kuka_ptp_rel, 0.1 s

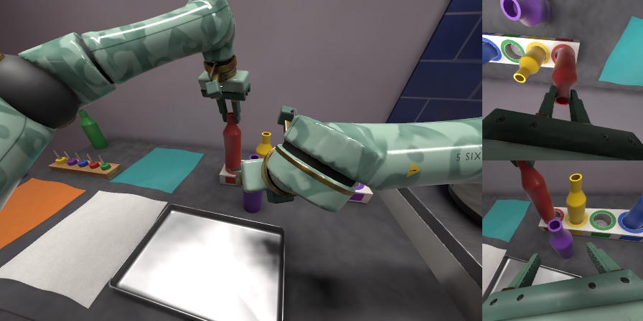R joints 122 18 -87 124 -149 102 55, 498 27 1004, 66 26 -71, 37 -93 0, 88. L joints 130 23 -90 72 131 -111 76, 655 132 1079, 34 -5 -94, 15 99 0, 25. Torso joints 187. Base. Camera 225 18 1236, 81 16 -57, 20 -98 0

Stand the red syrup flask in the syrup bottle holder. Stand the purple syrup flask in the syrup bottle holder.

L: PTP_REL {A1 -0.31, A2 -0.64, A3 0.04, A4 -0.73, A5 -0.36, A6 0.23, A7 -0.23}
L: GRIP(0.0)
